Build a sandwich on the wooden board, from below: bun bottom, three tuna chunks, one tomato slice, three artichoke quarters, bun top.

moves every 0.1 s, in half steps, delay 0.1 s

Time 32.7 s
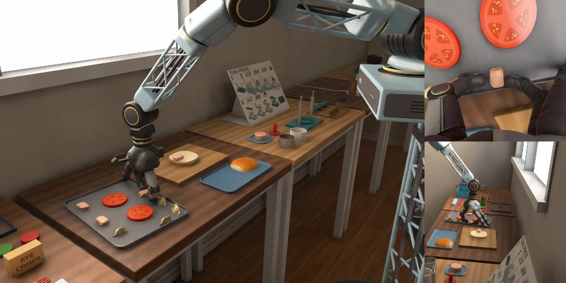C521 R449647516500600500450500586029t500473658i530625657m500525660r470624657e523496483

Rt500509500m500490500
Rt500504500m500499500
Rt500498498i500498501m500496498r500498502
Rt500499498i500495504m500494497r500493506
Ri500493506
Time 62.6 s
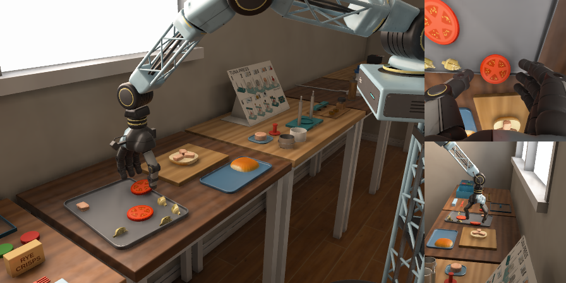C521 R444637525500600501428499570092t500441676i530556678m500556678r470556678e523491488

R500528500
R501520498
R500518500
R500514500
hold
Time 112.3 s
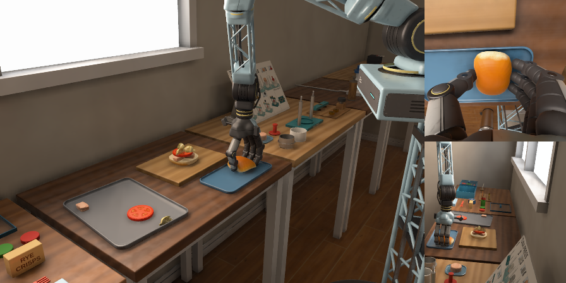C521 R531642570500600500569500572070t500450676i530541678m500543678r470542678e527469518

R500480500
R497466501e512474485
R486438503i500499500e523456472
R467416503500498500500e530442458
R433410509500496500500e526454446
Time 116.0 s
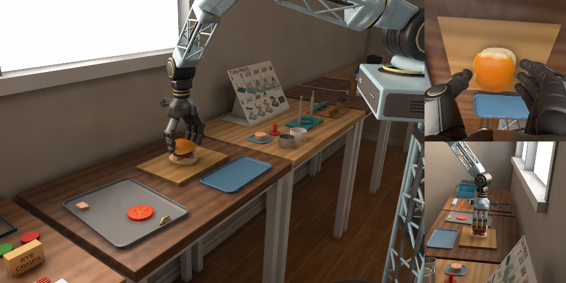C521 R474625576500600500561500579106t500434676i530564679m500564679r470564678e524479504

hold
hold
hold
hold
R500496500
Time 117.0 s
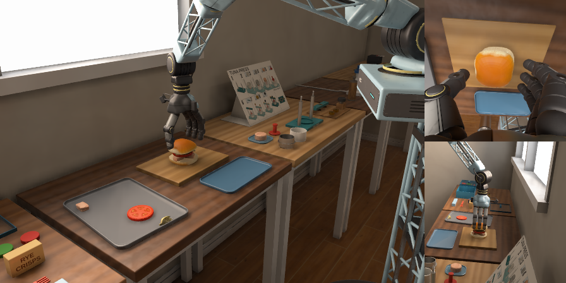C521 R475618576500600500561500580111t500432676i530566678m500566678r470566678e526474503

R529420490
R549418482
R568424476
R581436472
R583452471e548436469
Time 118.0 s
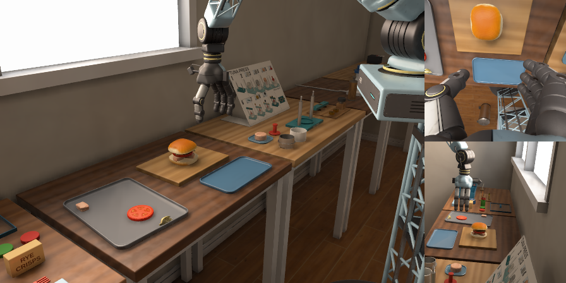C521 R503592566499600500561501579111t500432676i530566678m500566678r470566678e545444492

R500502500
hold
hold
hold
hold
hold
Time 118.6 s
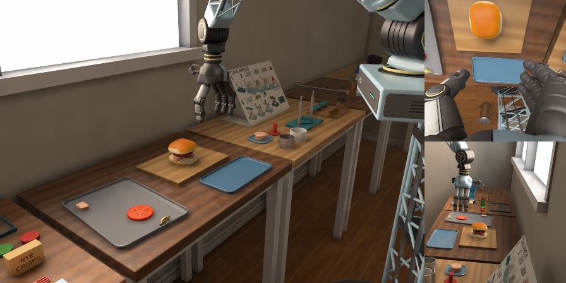C521 R503593566500600500561500579111t500432676i530566678m500566678r470566678e545445492

hold
hold
hold
hold
hold
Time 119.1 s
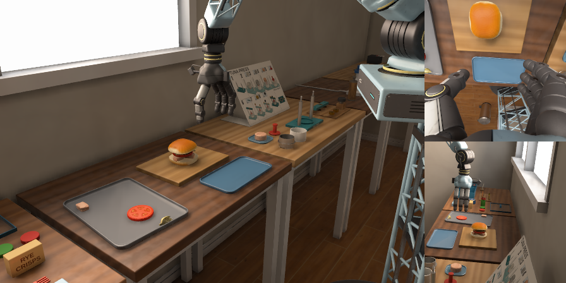C521 R503593566500600500561500579111t500432676i530566678m500566678r470566678e545445492

hold
hold
hold
hold
hold
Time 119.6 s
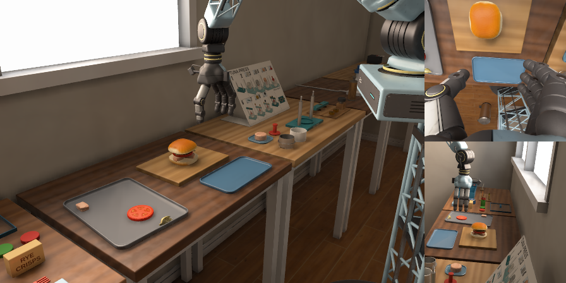C521 R503593566500600500561500579111t500432676i530566678m500566678r470566678e545445492

done
